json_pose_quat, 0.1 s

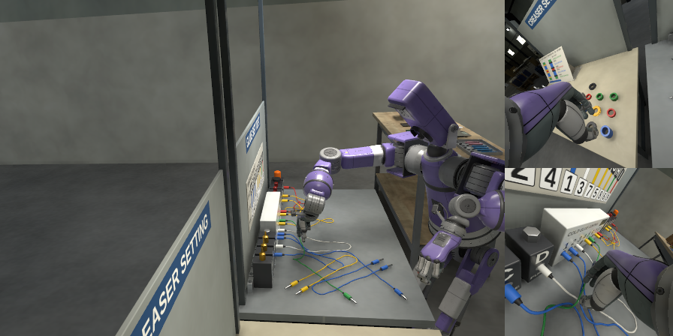R 540 -234 94, 5 -2 -100, -30 -95 0, 26, tips 14 27 124, 23 67 126, 6 67 125, -10 40 66. L 461 349 224, 0 0 -100, -99 -17 -1, 25, tips 15 -27 124, 24 -67 125, 6 -67 125, -10 -40 66. Base. Camera 1277 1033 899, -36 -88 -32, -92 40 -5
{"right": {"position": [0.540, -0.234, 0.094], "rotation": [0.004, 0.988, -0.150, 0.024], "gripper": 0.026, "thumb": [0.014, 0.027, 0.124], "index": [0.023, 0.067, 0.126], "middle": [0.006, 0.067, 0.125], "ring": [-0.010, 0.040, 0.066]}, "left": {"position": [0.461, 0.349, 0.224], "rotation": [0.002, -0.764, 0.645, -0.001], "gripper": 0.025, "thumb": [0.015, -0.027, 0.124], "index": [0.024, -0.067, 0.125], "middle": [0.006, -0.067, 0.125], "ring": [-0.010, -0.040, 0.066]}, "base": [0.000, 0.000, 0.000]}

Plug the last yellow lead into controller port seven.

{"right": {"position": [0.553, -0.171, 0.094], "rotation": [0.003, 0.995, -0.098, 0.025], "thumb": [0.015, 0.027, 0.124], "index": [0.023, 0.067, 0.125], "ring": [-0.010, 0.040, 0.065]}, "left": {"position": [0.461, 0.349, 0.223], "rotation": [0.002, -0.764, 0.645, -0.002], "thumb": [0.014, -0.027, 0.124], "ring": [-0.010, -0.040, 0.065]}}
